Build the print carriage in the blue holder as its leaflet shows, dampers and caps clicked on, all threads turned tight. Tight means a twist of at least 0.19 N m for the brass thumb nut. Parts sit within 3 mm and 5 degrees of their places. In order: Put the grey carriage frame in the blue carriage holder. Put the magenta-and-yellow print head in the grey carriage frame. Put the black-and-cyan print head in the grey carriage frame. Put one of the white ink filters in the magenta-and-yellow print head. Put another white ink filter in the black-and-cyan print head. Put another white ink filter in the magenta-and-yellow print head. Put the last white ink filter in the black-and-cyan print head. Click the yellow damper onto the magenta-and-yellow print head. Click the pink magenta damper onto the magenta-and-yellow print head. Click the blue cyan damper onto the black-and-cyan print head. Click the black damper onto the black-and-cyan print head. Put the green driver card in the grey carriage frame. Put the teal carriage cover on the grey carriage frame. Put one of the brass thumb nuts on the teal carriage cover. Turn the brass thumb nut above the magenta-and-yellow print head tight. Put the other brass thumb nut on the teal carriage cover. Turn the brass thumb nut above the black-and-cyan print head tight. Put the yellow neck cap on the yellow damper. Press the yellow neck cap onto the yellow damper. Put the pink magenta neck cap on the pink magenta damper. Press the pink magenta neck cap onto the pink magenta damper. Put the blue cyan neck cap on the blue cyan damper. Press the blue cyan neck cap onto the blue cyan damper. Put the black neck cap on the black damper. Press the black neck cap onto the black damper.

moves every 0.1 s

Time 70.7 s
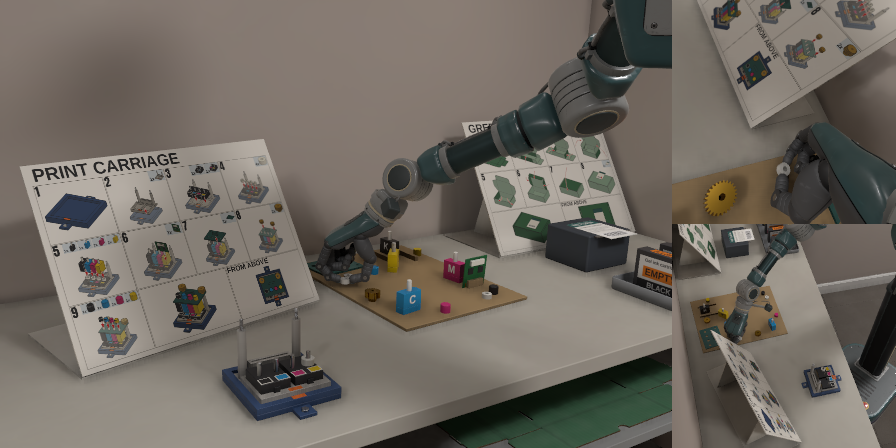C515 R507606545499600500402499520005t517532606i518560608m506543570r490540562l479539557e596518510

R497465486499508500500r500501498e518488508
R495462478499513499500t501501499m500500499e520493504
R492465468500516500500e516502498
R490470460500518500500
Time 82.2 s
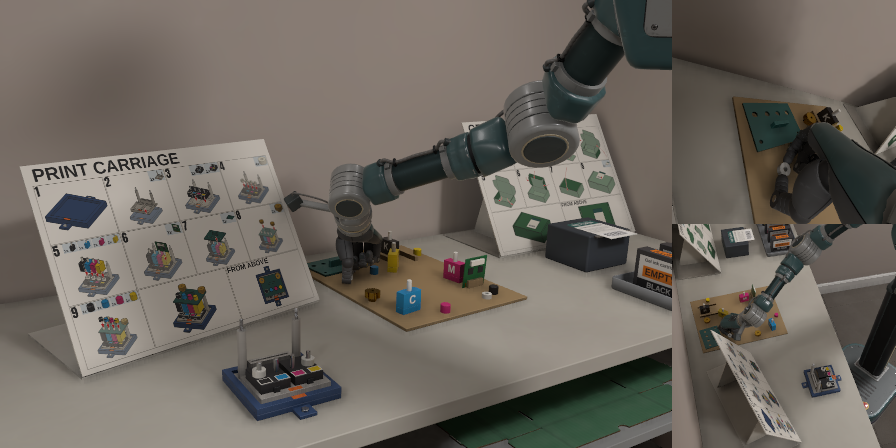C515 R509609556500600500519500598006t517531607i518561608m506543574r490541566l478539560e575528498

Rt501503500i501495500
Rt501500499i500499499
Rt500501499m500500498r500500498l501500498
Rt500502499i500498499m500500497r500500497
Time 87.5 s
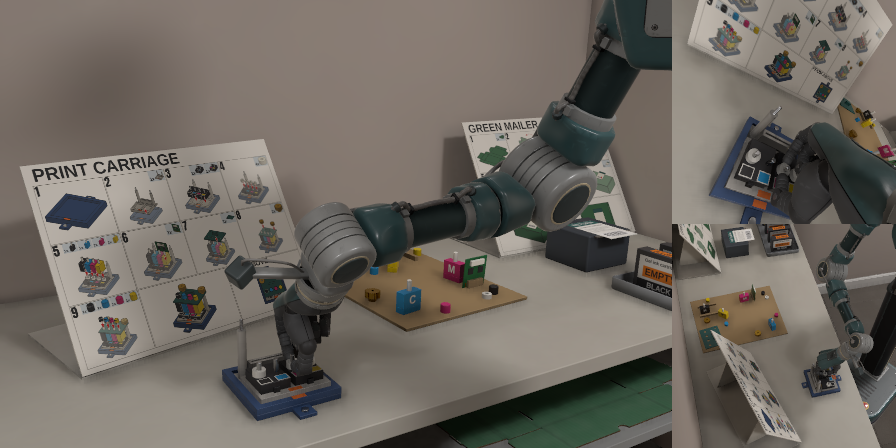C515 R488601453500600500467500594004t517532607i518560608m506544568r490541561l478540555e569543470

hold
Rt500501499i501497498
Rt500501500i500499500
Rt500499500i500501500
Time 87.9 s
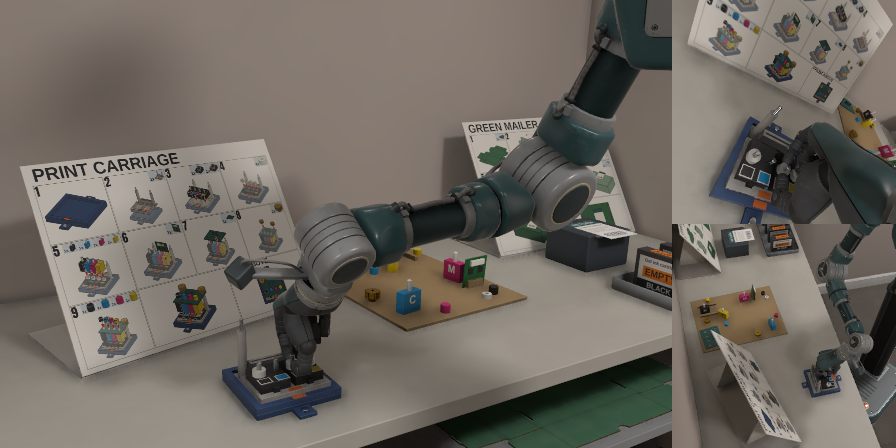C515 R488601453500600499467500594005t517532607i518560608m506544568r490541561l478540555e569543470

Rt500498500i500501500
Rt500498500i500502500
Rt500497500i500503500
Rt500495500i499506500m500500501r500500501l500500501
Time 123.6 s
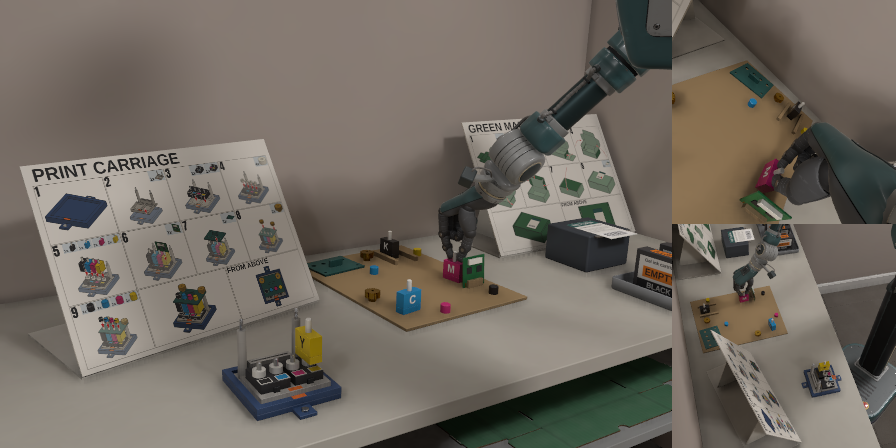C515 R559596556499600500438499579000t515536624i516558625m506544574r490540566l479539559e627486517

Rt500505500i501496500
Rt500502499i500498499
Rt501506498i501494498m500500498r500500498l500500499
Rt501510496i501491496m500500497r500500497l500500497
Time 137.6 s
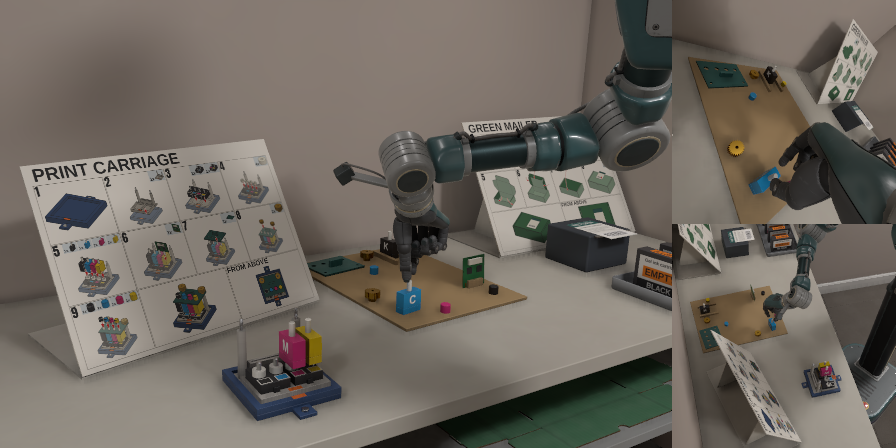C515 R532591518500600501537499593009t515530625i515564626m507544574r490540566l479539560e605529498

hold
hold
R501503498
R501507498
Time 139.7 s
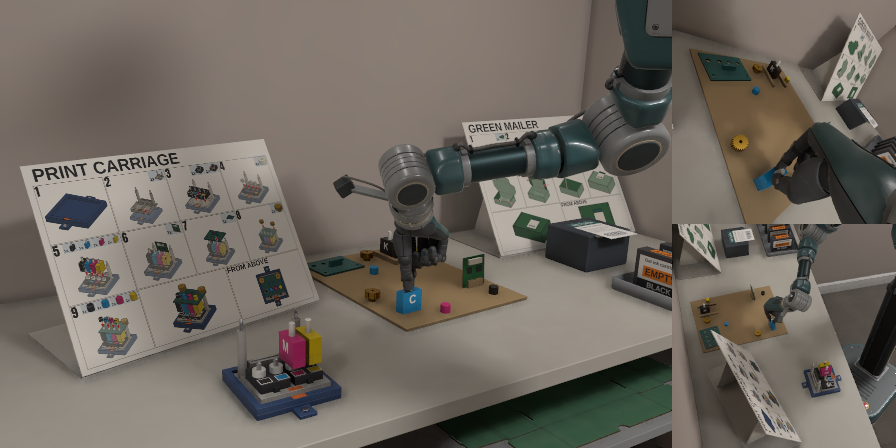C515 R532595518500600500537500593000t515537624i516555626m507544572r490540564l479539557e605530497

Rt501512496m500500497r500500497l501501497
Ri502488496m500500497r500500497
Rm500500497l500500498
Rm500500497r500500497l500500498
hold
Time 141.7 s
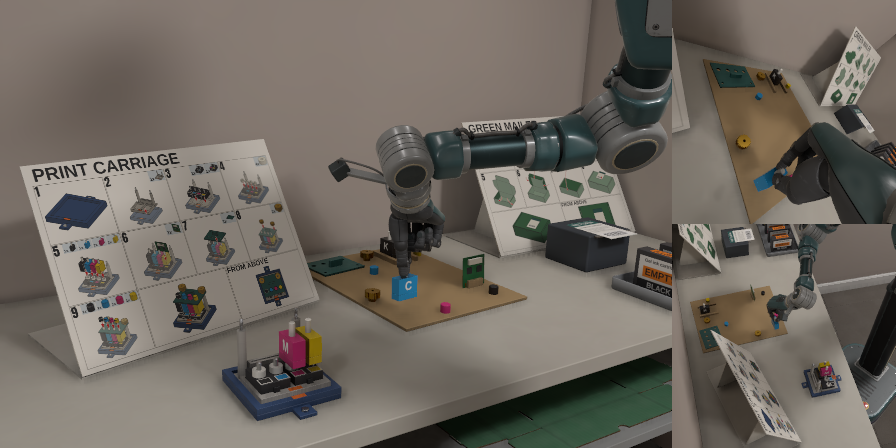C515 R529587513500600500531500595000t515537624i516555626m507544566r490538559l479541552e604530498

R479476469500484500500
R478478468500482500500
R479479467500482500500
R478480466500482500500
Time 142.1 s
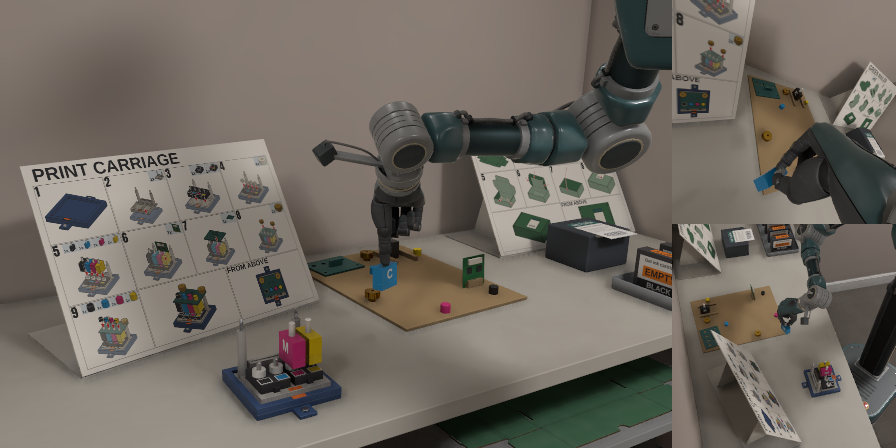C515 R519577500500600500506500600000t515537624i516555626m507544566r490538559l479541552e599530499

R477481466500481500500
R477482467500481500500e481499501
R477481467500482500500e480498501
R478481467500482500500e479499499
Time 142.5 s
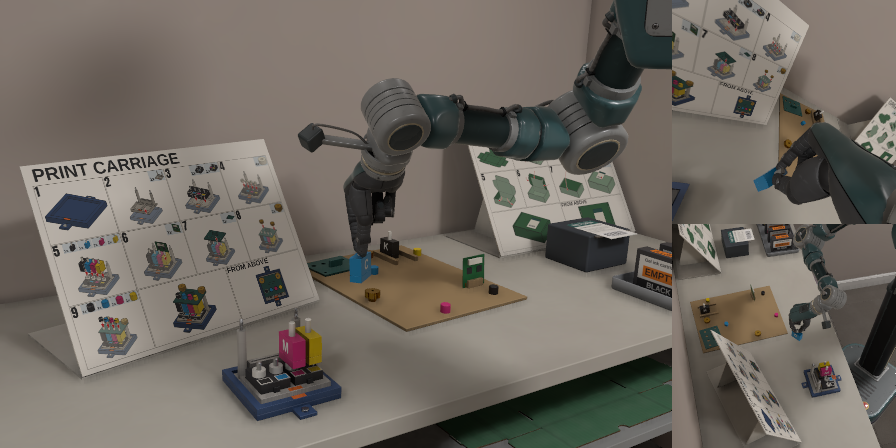C515 R509569486500600500479500598000t515537624i516555626m507544566r490538559l479541552e590530498

R478482465500481500500e478501497
R478482466500481500500e477500497
R477482466499482500500e476499496
R476485465499482500500e475499494
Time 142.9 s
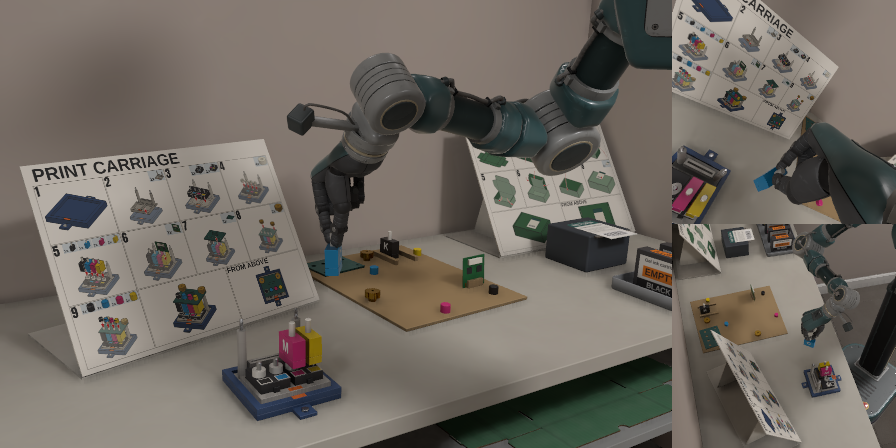C515 R499562473500600500453500588000t515537624i516555626m507544566r490538559l479541552e580530497

R476488464500482500500e475500493
R476494464500482500500e476500491
R476501465500482500500e479500491
R478512467500481501500
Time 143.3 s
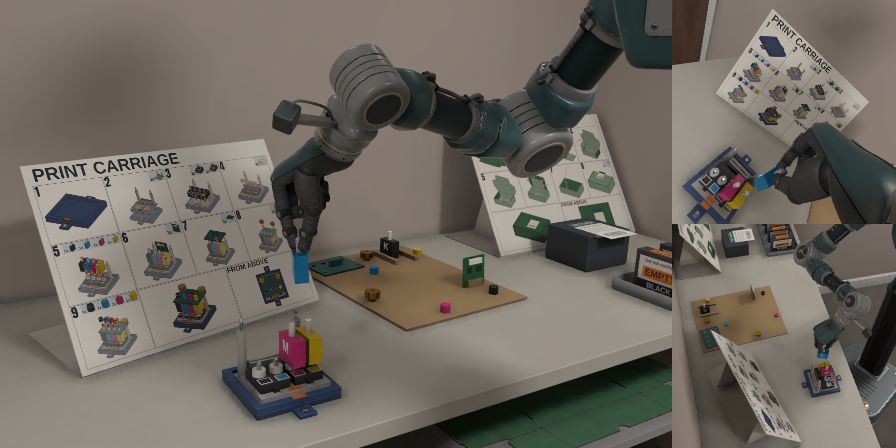C515 R488561458500600500431500572000t515537624i516555626m507544566r490538559l479541552e569530493

R481522472500482501500
R487531480499483500500
R492535487499485500500
R497533493500489501500
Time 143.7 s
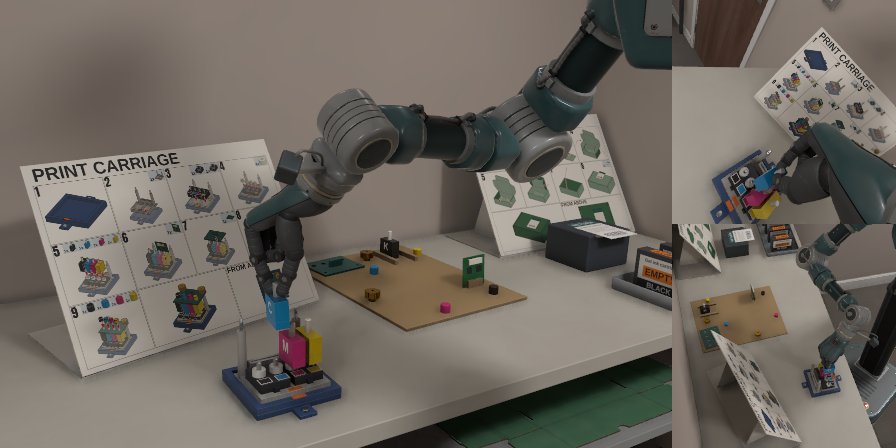C515 R482574451500600500416500554000t515537624i516555626m507544566r490537559l479541552e568532491

R499527496500494501500e506502501
R500519498
R500511499
R501505499
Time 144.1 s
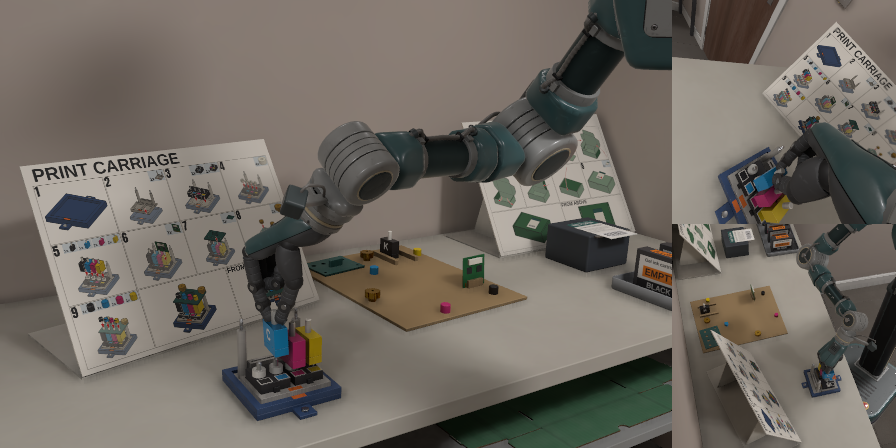C515 R482581450499600500414500551000t515537624i516555626m507544566r490537559l479541552e569533490

hold
hold
hold
R500502498500496500500
R499504498500492500500
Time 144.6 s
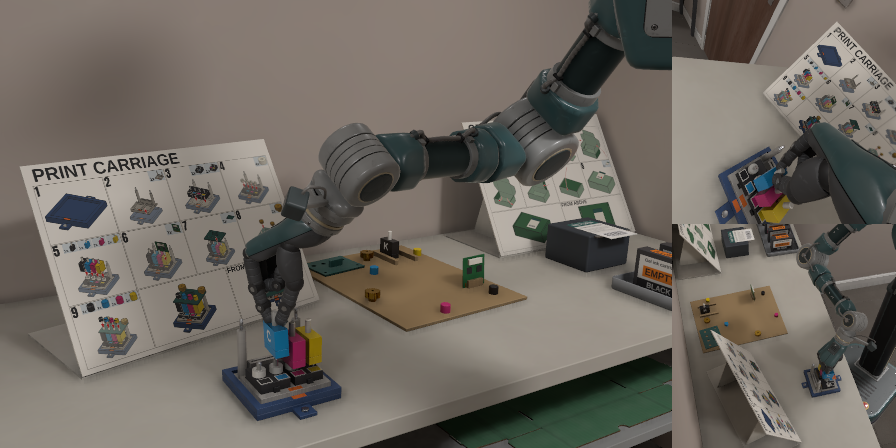C515 R482581450499600500413500549000t515537624i516555626m507544566r490537559l479541552e570533491

R499504498500493500500
R500503499
R501503498
R501504498
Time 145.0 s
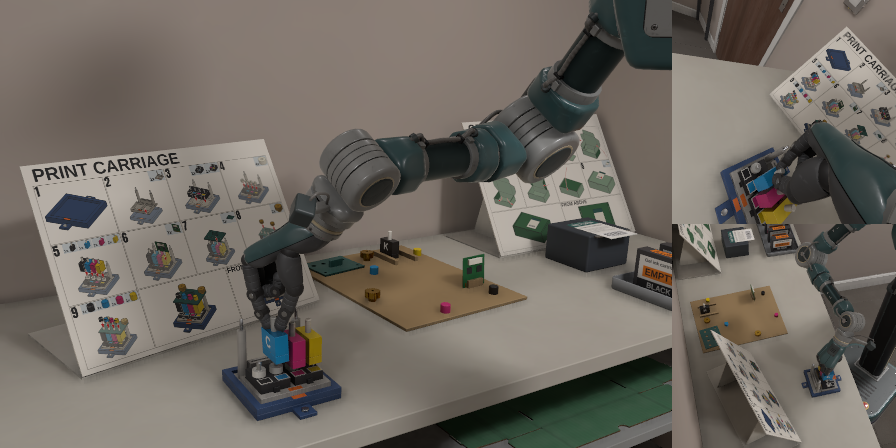C515 R482583450499600500410500544000t515537624i516555626m507544566r490537559l479541552e570532492

R501505498
R502505499
R502503500
hold
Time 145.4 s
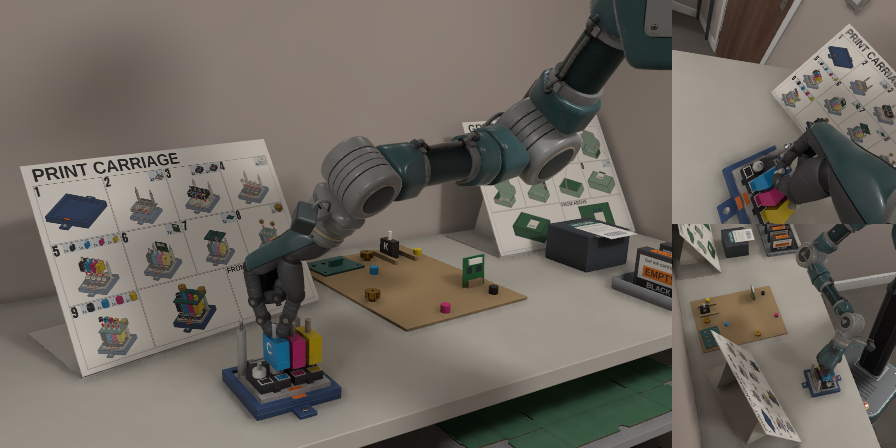C515 R482585450499600500410500544000t515537624i516555626m507544566r490537559l479541552e571532491

hold
hold
R501503499499500501500
R502506499498500502500
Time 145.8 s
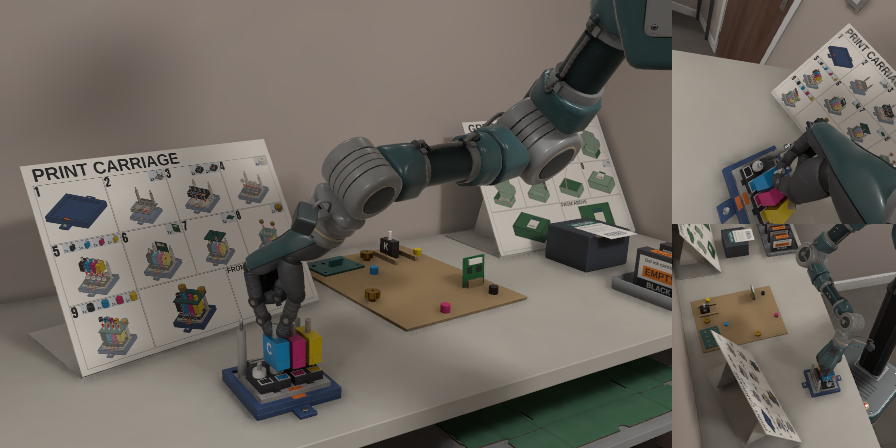C515 R482586450499600499410499544000t515537624i516555626m507544566r490537559l479541552e572533491

R503509500497501503500
R504512501496501503500t501507498i502492498
R504513502
hold
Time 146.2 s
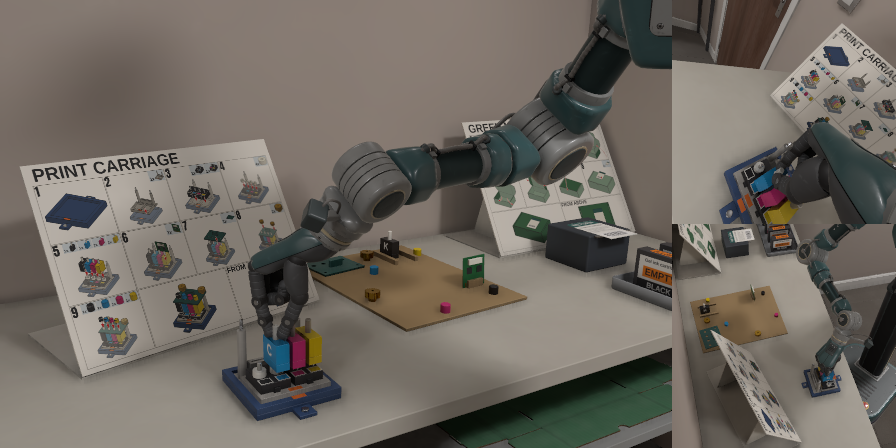C515 R483586450494600494411497545000t516537624i517555626m507544566r490537559l479541552e575533492

hold
R502514500500500498500i500492497
R502516500t500505499
R503518501500500499500
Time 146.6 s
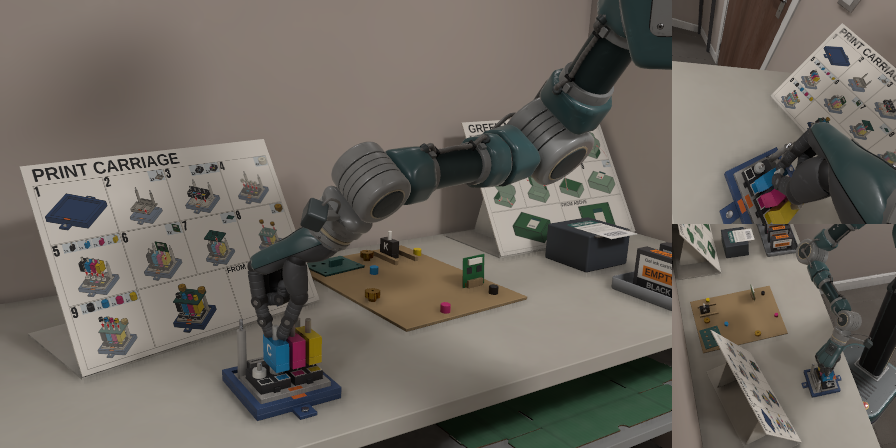C515 R483586450494600494410497544000t515537624i516554626m507544566r490537559l479541552e575533492

R503519502500500499500
R503519502499500499500
R503520502
Rt500503499
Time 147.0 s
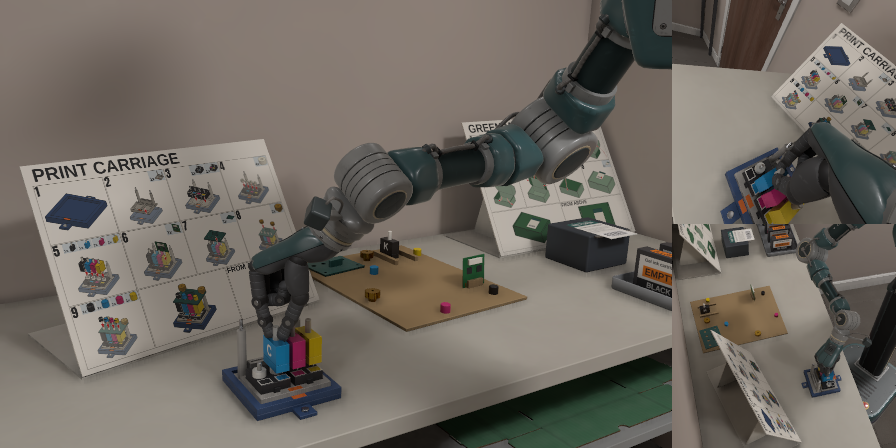C515 R483586450492599491410497544000t515537624i516555626m507544566r490537559l479541552e576533493

R503519501i501494498
R502516500503501497500
R502511498505501495500e493500497
R501506497506500494500
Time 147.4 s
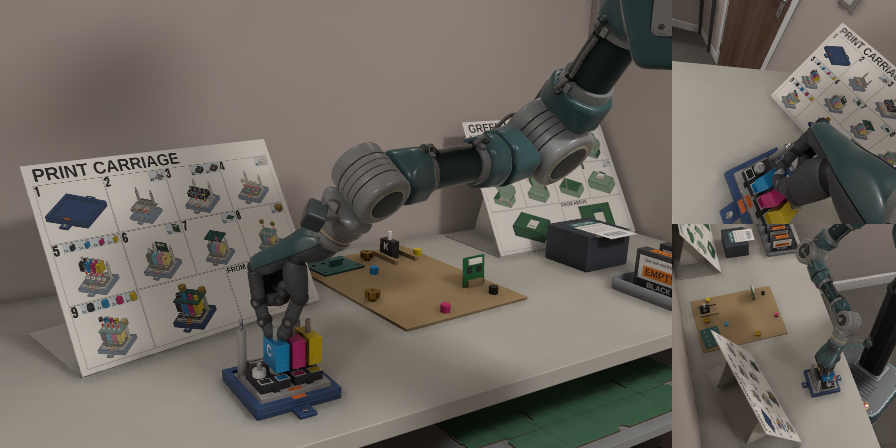C515 R482586450494600494410498544000t515536624i516554626m507544566r490537559l479541552e574532492

R501500497506500495500t500502499
R502497497504500497500i500497499
R502495497t500504499
R502495498
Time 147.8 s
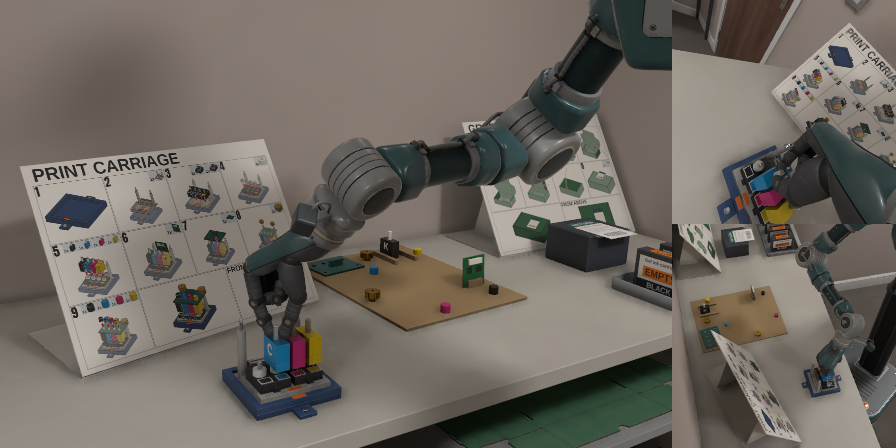C515 R483585450499600500410500544000t515535624i516554626m507544566r490537559l479541552e571532492

R501497499
Rt500504499
hold
hold
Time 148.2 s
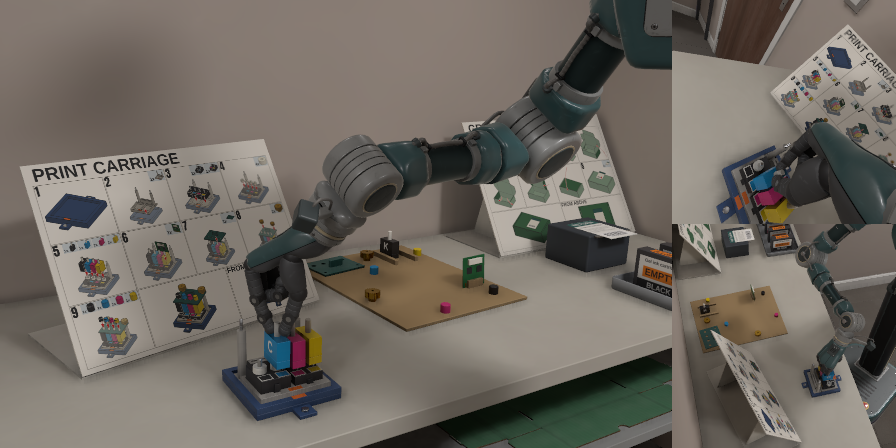C515 R483585450499600500410499544000t515535624i516554626m507544566r490537559l479541552e571532492

R500501498
R500502498
hold
R501502499
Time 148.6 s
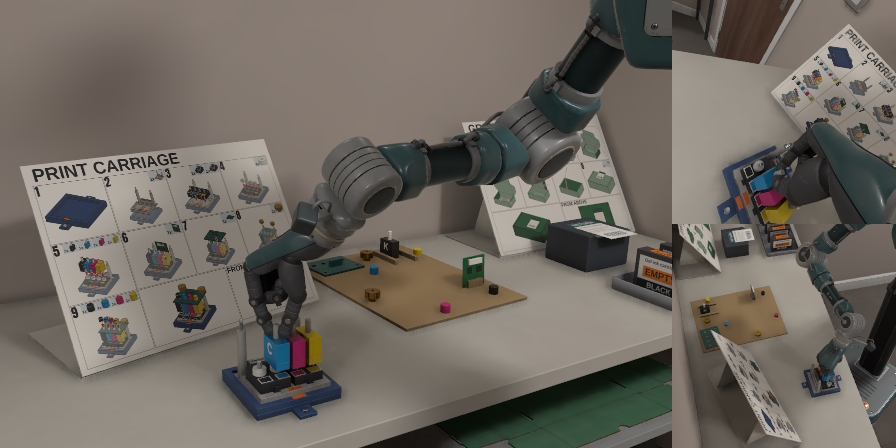C515 R482585450499600500410499544000t515535624i516554626m507544566r490537559l479541552e571532491

hold
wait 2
Rt500502500i500498500
Rt501500500i500499500
Rt500499500i500501500
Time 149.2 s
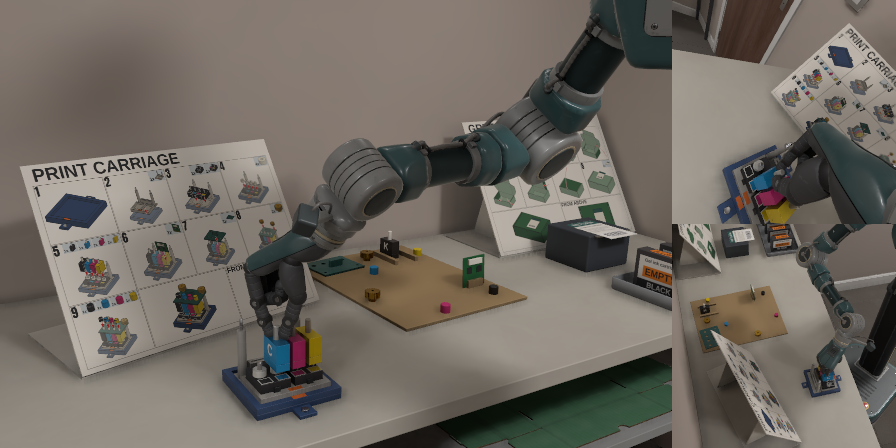C515 R483585450499600500410499544000t515535624i516555626m507544566r490537559l479541552e571532491

Rt500498500i500502500
Rt500497500
Rt500497500i500503500
Rt500495500i499507499m500500502r500501503l500499502
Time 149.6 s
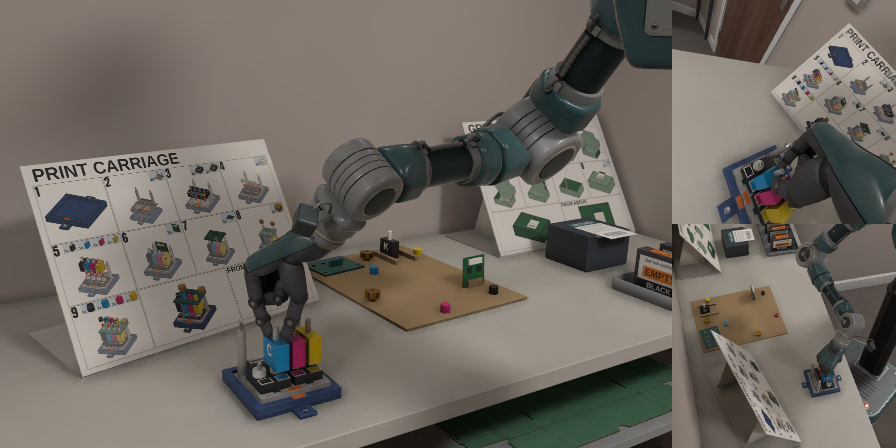C515 R483586450499600500410499544004t515532624i516557626m507544566r490537559l479541552e571532491

Rt500498500m500501504
Rm500500504l500499505
Rm499501504r500502504
R500496499m499500502l500499504
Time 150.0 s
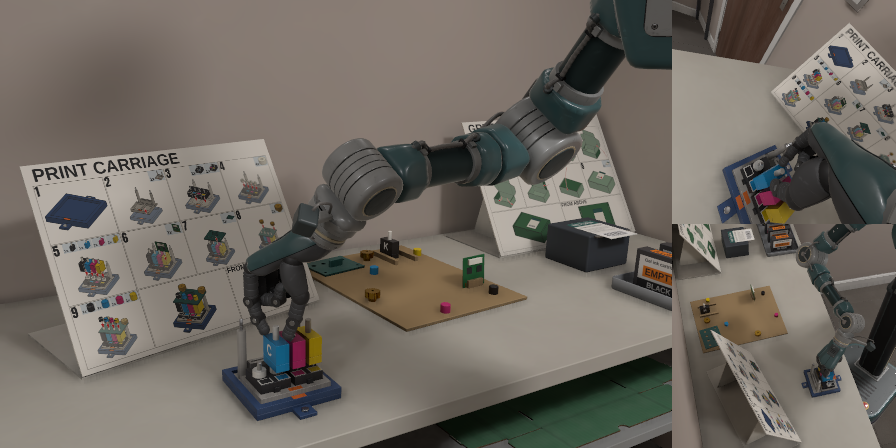C515 R483586450499600500410499544010t515530624i515564625m507544570r490539562l478540557e571532491

R500491498m500500502r500501503l500500502
R502486505m500500502
R506483518500501500500m500500502r500500501l501500501
R511485532500502500500
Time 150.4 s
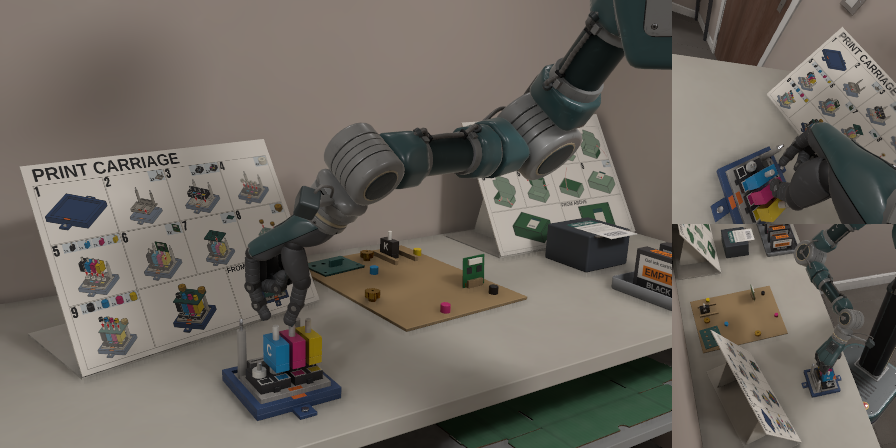C515 R484580453499600500411499545010t515530624i515564625m506545573r490540565l478539559e573530494

R515491544500503500500m500499501e523482528
R517495550500505499500m500499501e526480529
R517497552500506500500e528479526
R517499551500506500500m500500501
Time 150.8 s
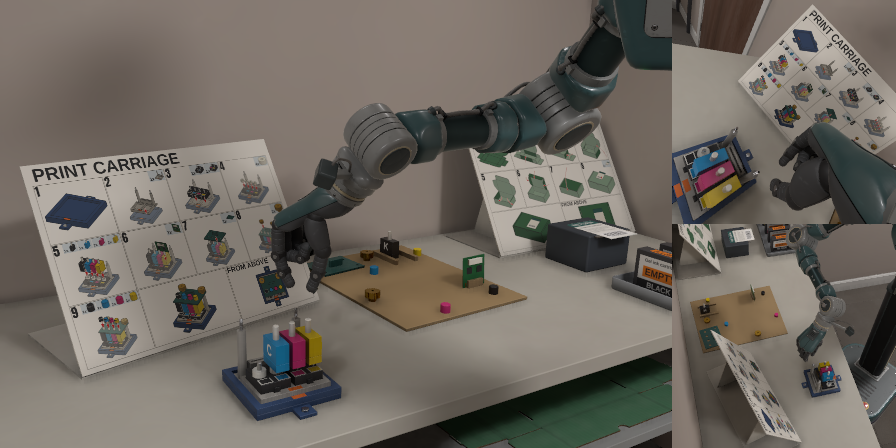C515 R491578474499600499414500550009t515530624i515564625m506544574r490540566l479539560e584523505

R517500551500506500500
R517501551500506500500
R517501552501506500500
R518501552501506500500e523476515
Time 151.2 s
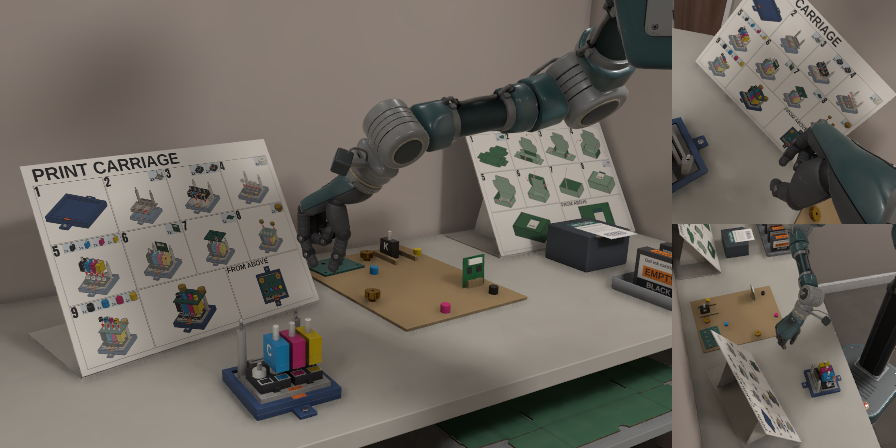C515 R498578496500600500418500558009t515530624i515564625m506544574r490540566l479539560e595514512

R518500552500506500500
R517500552500506500500
R517501551500505500500
R517500551501505500500
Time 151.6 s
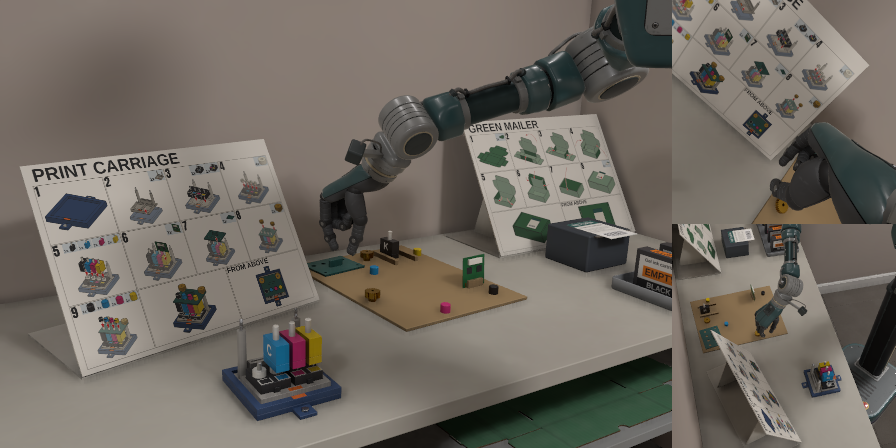C515 R506579518500600499423500564009t515530624i515564625m506544574r490540566l479539560e604505517

R517500552501506500500
R517500551500506500500
R517500551500506500500
R517500552501506500500e504487505
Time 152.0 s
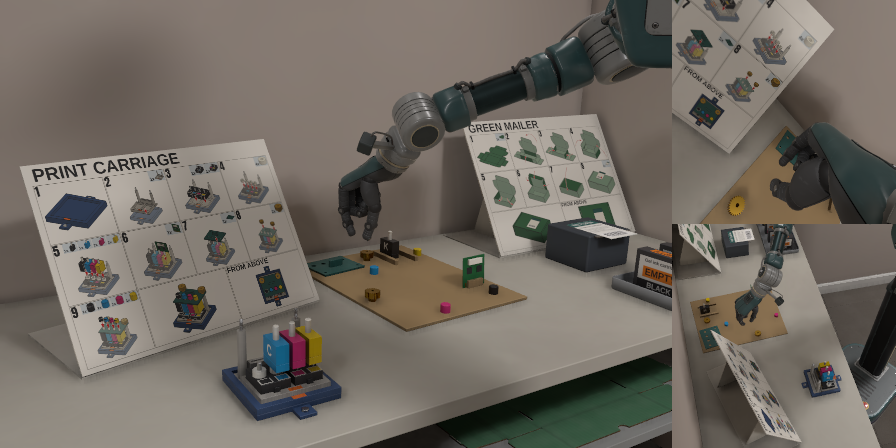C515 R513580541500600499429500570009t515530624i515564625m506544574r490540566l479539560e608499519

R518500552501506500500
R517500552500506500500
R517501551500506500500
R517502551501506500500
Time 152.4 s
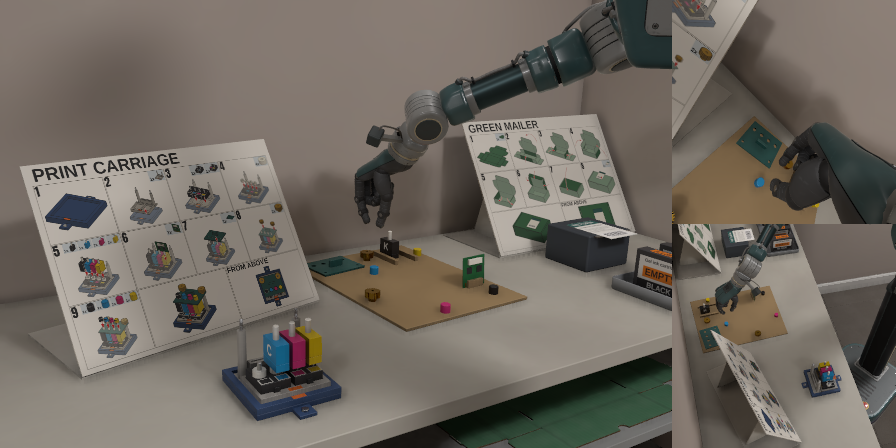C515 R521581564500600499435501576009t515530624i515564625m506544574r490540566l479539560e608496520

R518504550501506500500
R517507547501506500500
R515511543501505500500
R512513534
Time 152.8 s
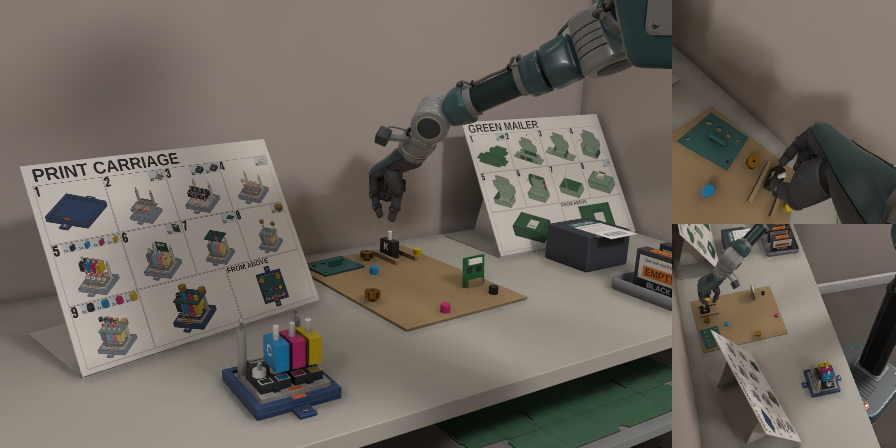C515 R528584585500600500442500581009t515530624i515564625m506544574r490540566l479539560e603498520

R509516522
R505516512501501500500
R502512503
R501506499
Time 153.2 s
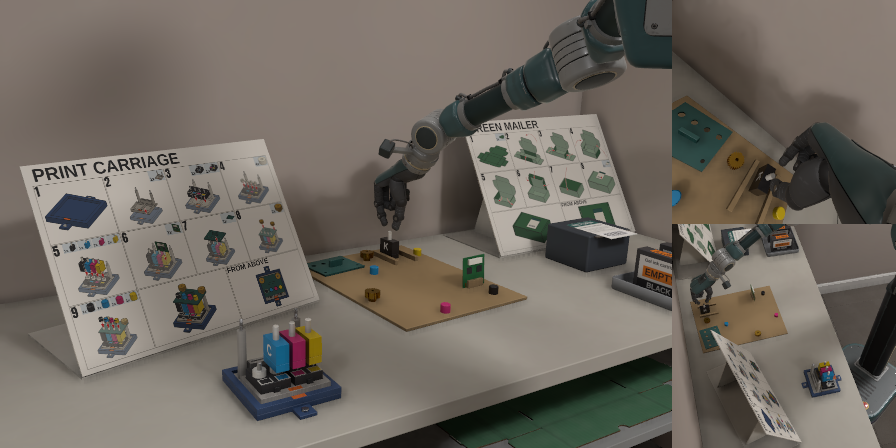C515 R531591592500600500443500582009t515530624i515564625m506544574r490540566l479539560e596503519

R501502498
hold
hold
hold
hold
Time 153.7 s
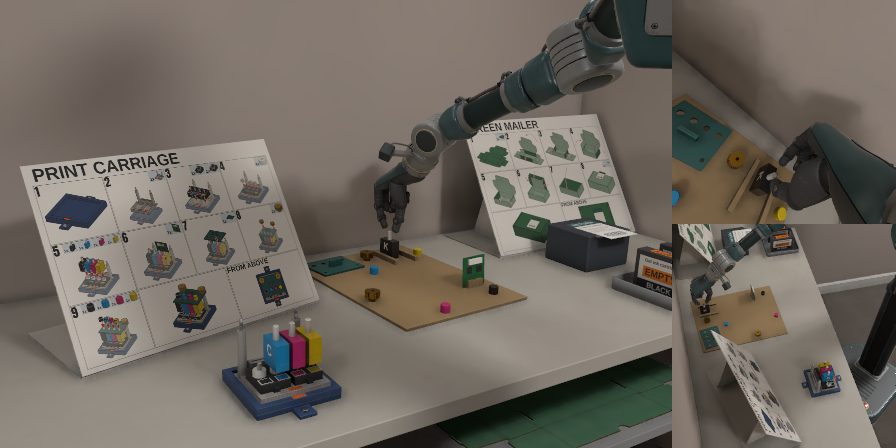C515 R531592592500600501443500582009t515530624i515564625m506544574r490540566l479539560e595504518

R500498496
R500497495
hold
hold
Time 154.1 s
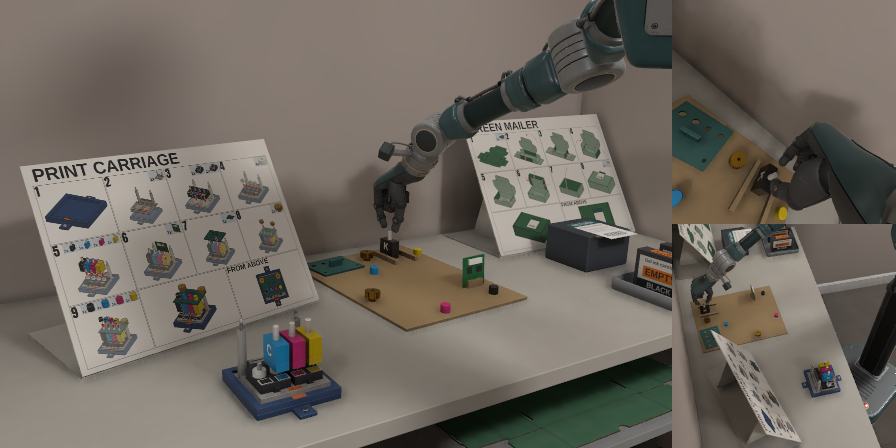C515 R531591592500600501443500582009t515530624i515564625m506544574r490540566l479539560e596503519

hold
R501502497
R502506496500500501500
R502508496
R501506497
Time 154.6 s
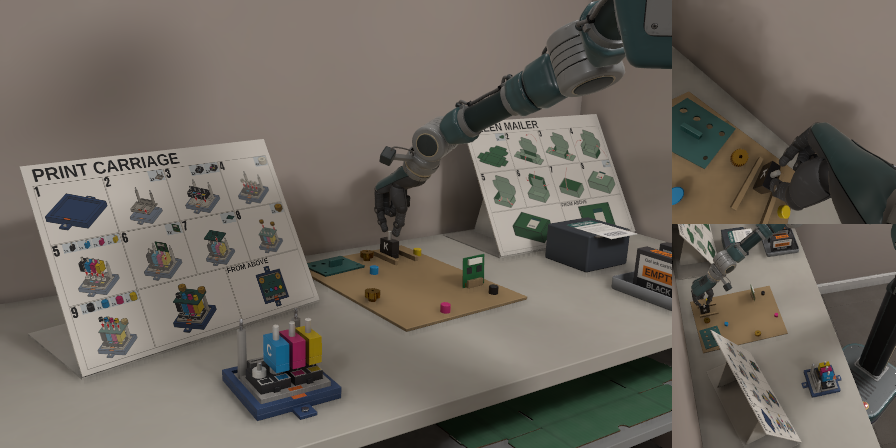C515 R531594591500600500443499582009t515530624i515564625m506544574r490540566l479539560e595505518

R500504497500500500500
R501502497
hold
hold
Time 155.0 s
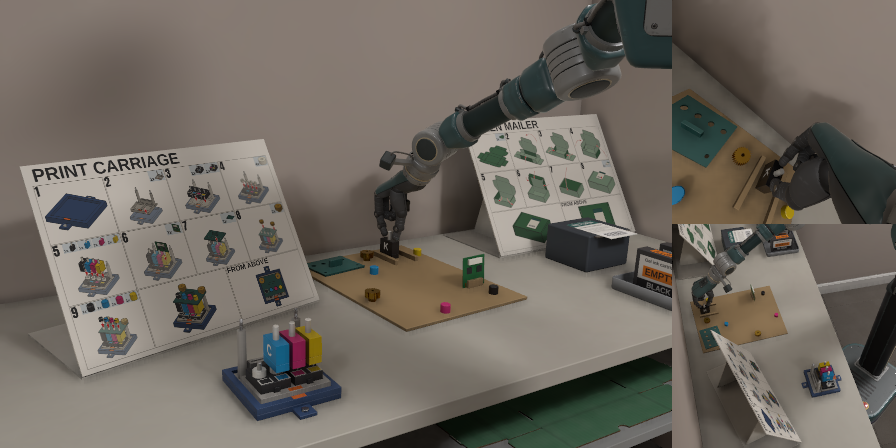C515 R531595591499600500443500582009t515530624i515564625m506544574r490540566l479539560e594506517

hold
Rt500505500i500495500
hold
Rt500505500i501495500
Rt500505500i501495500
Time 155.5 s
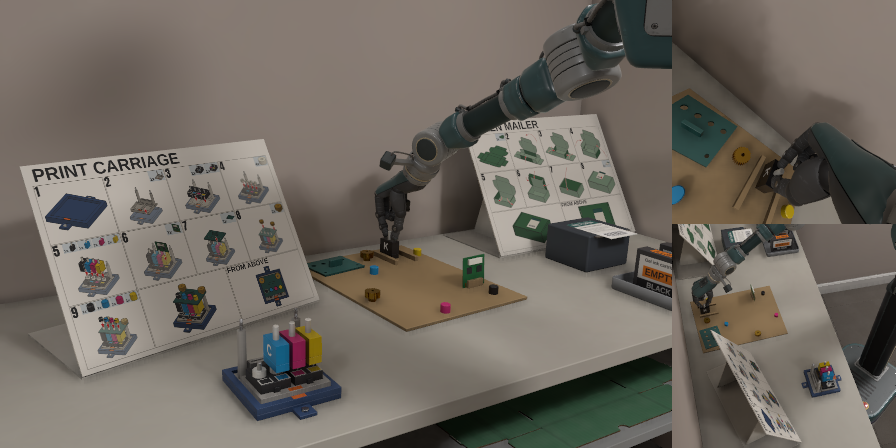C515 R531595591500600500443500582002t515535625i516559625m506544574r490540566l479539560e594506517

Rt500505500i501495500
Rt500505500i500495500
Rt500502499i500497499
Rt501506497i501493497m500500498r500501499l500500499
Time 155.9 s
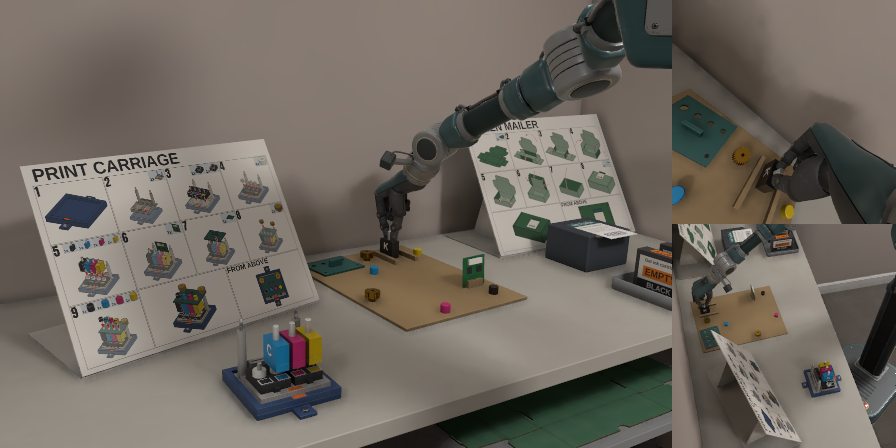C515 R531595591500600500443500582000t515537625i516556626m506544574r490540566l479539560e594506517

Rt501511496i502490496m500500497r500500497l500500497
Rt501512496i502489496m500500497
Rm500500497r500500497l501500497
Rm500500497r500500497l501501498
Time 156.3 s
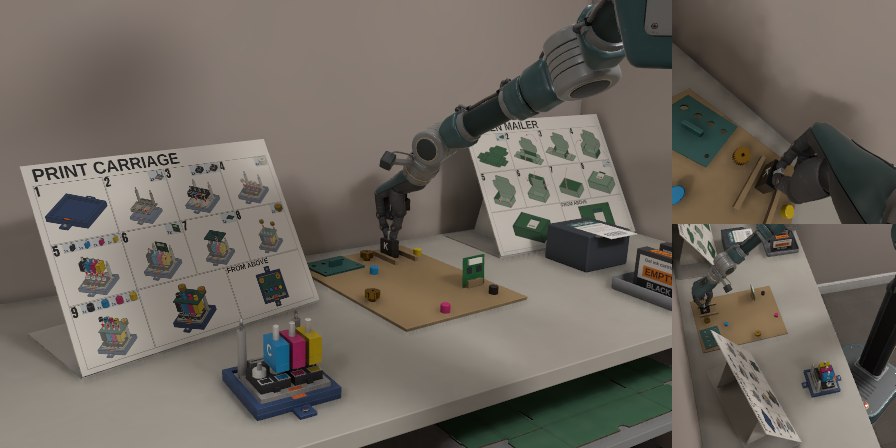C515 R531595591500600500443500582000t515538624i516556625m506544571r490540562l479539556e594506517

Rm500500497r500500497l501501498
Rm500500497r500500497l500500498
hold
Rm500500498r500498499l500500498
Rr500498499
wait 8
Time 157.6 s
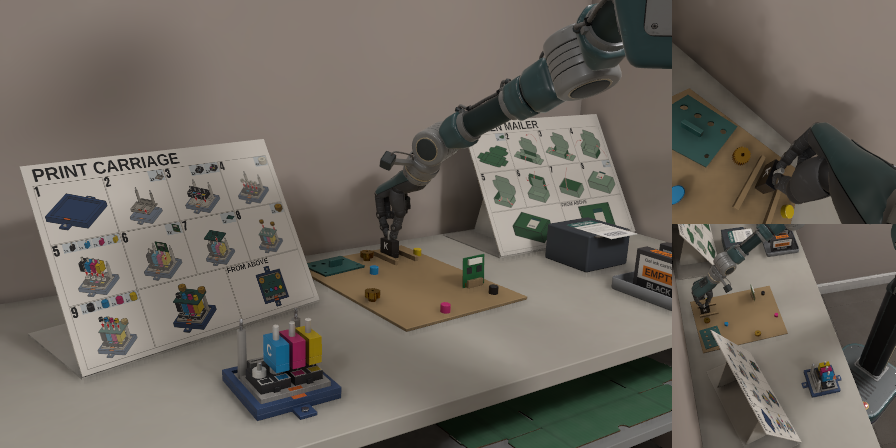C515 R531595591500600500443500582000t515538624i516556625m506544566r491538559l479540553e594506517

R500492497
R499486495e506490505
R497480485
R493477473
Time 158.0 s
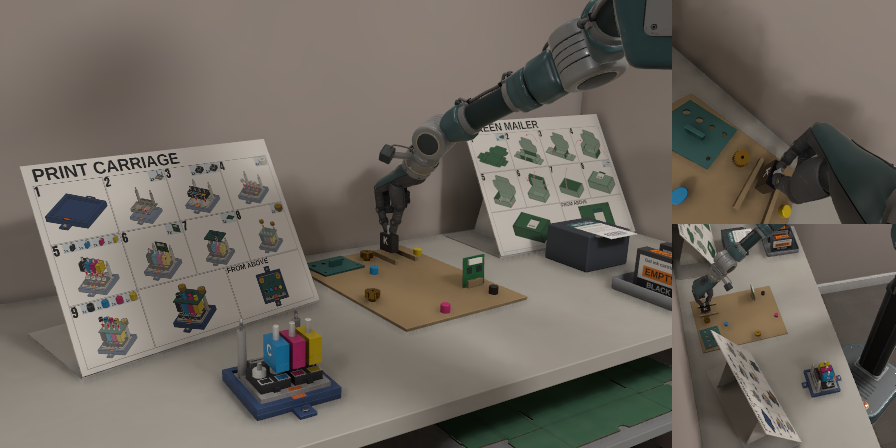C515 R530591589500600500443500582000t515538624i516556625m506544566r491538559l479540553e598502519

R488480460
R484485451
R481488446499501500500
R481489446
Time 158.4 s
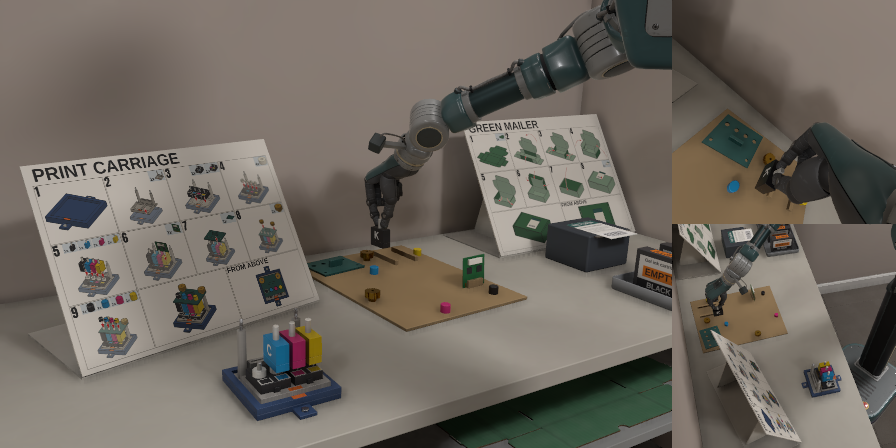C515 R523584571500600500443499582000t515538624i516556625m506544566r491538559l479540553e606498520

R482490446500501500500
R483491446500501500500
R482491446499501500500
R482491447499501500500
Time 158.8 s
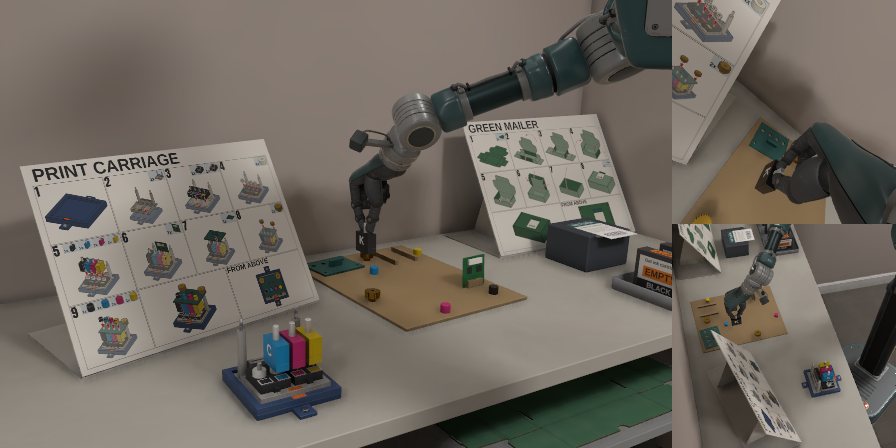C515 R515580549499600500445499583000t515538624i516556625m506544566r491538559l479540553e607500519

R482491446e489510497
R483491446500501500500e486511496
R483491446e483515494
R482491447500501500500e481518492
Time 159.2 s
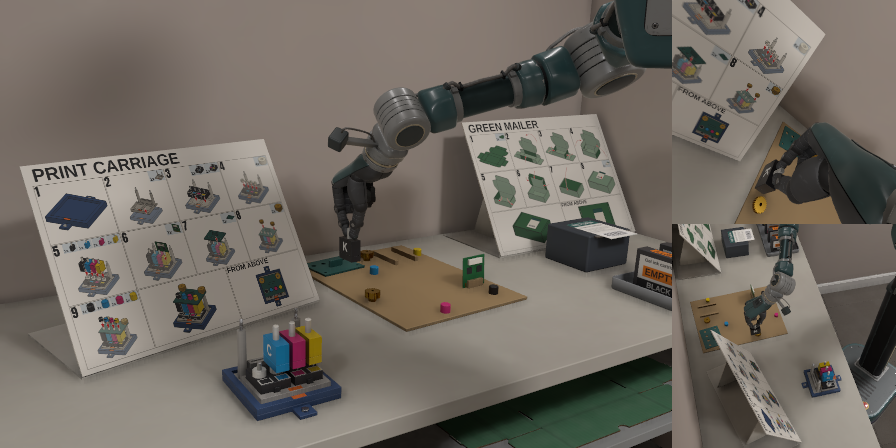C515 R507576526499600500446499584000t515538624i516556625m506544566r491538559l479540553e601506517

R482491447e478519491
R482491447500501500500e475520489
R483491446499501499500e472520487
R483490446499501499500e470520484
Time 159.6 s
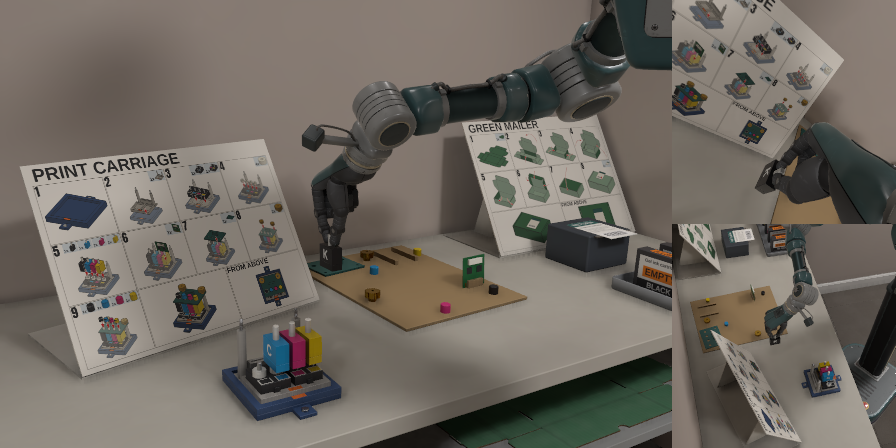C515 R499572504499600500448500585000t515538624i516556625m506544566r491538559l479540553e591514513

R482490447500501500500e468520482
R482491447500501500500e466519479
R483491447500501500500e465518476
R483491447500501500500e464516474
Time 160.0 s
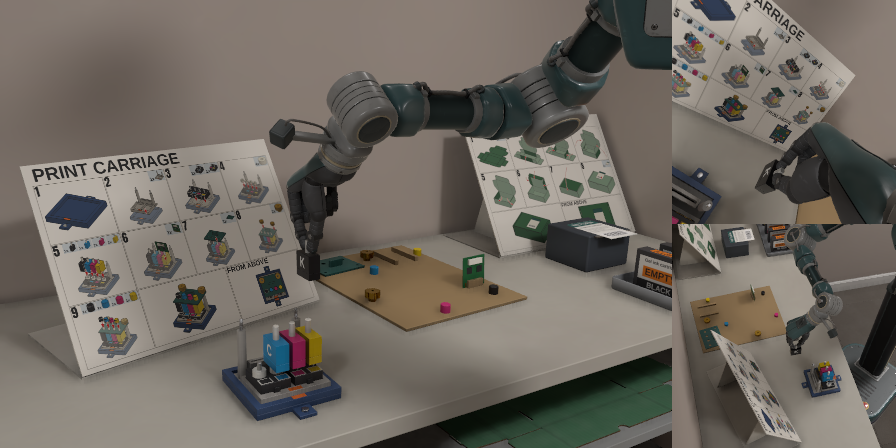C515 R491568483499600500449500586000t515538624i516556625m506544566r491538559l479540553e576523504

R483491446500501500500e463514471
R482491447500501500500e463512469
R483496447500501500500e465511466
R483503449e468510464
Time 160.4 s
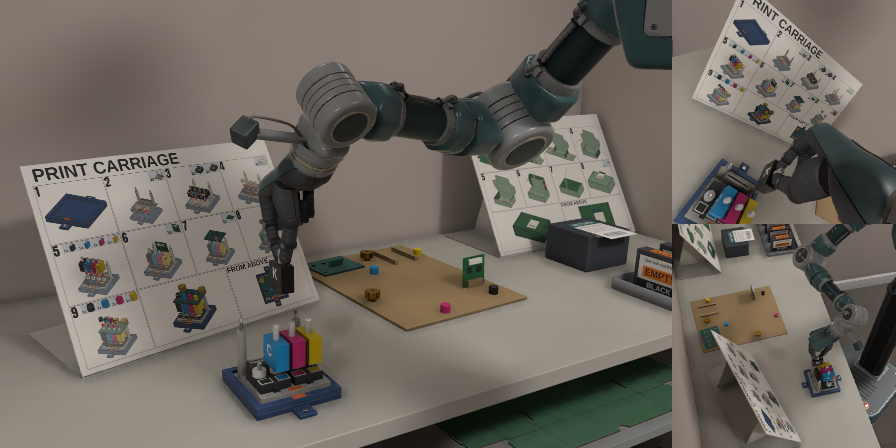C515 R483565461499600500450500587000t515538624i516556625m506544566r491538559l479540553e560528491

R486516458500501500500e478510468
R491527469e489510474
R496530482e498509483
R499527492e502506491
